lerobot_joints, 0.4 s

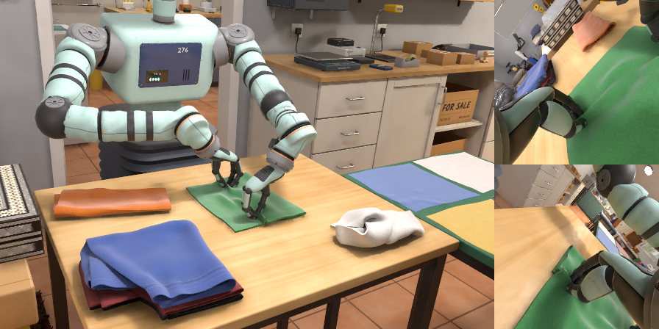R joints 68 40 -64 102 97 -59 -4, 452 17 816, 0 7 -100, 5 100 7, 4, tips 13 33 103, 17 49 104, 3 50 104. L joints 72 12 -24 47 91 -96 -28, 617 7 814, 0 7 -100, -8 99 7, 3, tips 14 -34 102, 18 -49 104, 3 -50 103. Torso joints 192. Base. Camera 1412 -520 1311, -79 49 -37, 51 86 6
{"right_j1.pos": 68.2, "right_j2.pos": 40.5, "right_j3.pos": -64.1, "right_j4.pos": 101.9, "right_j5.pos": 96.7, "right_j6.pos": -59.2, "right_j7.pos": -4.2, "right_grip.pos": 5, "right_thumb_x.pos": 13.2, "right_thumb_y.pos": 32.8, "right_thumb_z.pos": 102.6, "right_index_x.pos": 17.1, "right_index_y.pos": 48.7, "right_index_z.pos": 104.0, "right_middle_x.pos": 3.3, "right_middle_y.pos": 50.0, "right_middle_z.pos": 103.8, "left_j1.pos": 72.2, "left_j2.pos": 11.6, "left_j3.pos": -24.3, "left_j4.pos": 46.9, "left_j5.pos": 91.1, "left_j6.pos": -95.7, "left_j7.pos": -28.3, "left_grip.pos": 4, "left_thumb_x.pos": 13.8, "left_thumb_y.pos": -33.8, "left_thumb_z.pos": 102.0, "left_index_x.pos": 17.6, "left_index_y.pos": -48.7, "left_index_z.pos": 103.8, "left_middle_x.pos": 3.4, "left_middle_y.pos": -50.0, "left_middle_z.pos": 103.4, "t1.pos": 191.7, "forward.pos": 0.0, "left.pos": 0.0, "turn_left.pos": 0.0}

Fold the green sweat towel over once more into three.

{"right_j1.pos": 68.4, "right_j2.pos": 40.0, "right_j3.pos": -64.3, "right_j4.pos": 101.5, "right_j5.pos": 96.5, "right_j6.pos": -59.3, "right_j7.pos": -3.8, "right_grip.pos": 0, "right_thumb_x.pos": 14.3, "right_thumb_y.pos": 43.3, "right_thumb_z.pos": 99.1, "right_index_x.pos": 17.3, "right_index_y.pos": 41.1, "right_index_z.pos": 101.5, "right_middle_x.pos": 3.3, "right_middle_y.pos": 47.0, "right_middle_z.pos": 103.3, "left_j1.pos": 72.2, "left_j2.pos": 11.9, "left_j3.pos": -24.1, "left_j4.pos": 46.8, "left_j5.pos": 91.3, "left_j6.pos": -95.9, "left_j7.pos": -28.6, "left_grip.pos": 0, "left_thumb_x.pos": 13.8, "left_thumb_y.pos": -42.1, "left_thumb_z.pos": 99.5, "left_index_x.pos": 17.3, "left_index_y.pos": -41.1, "left_index_z.pos": 102.0, "left_middle_x.pos": 3.4, "left_middle_y.pos": -46.2, "left_middle_z.pos": 103.3, "t1.pos": 191.5, "forward.pos": 0.0, "left.pos": 0.0, "turn_left.pos": 0.0}
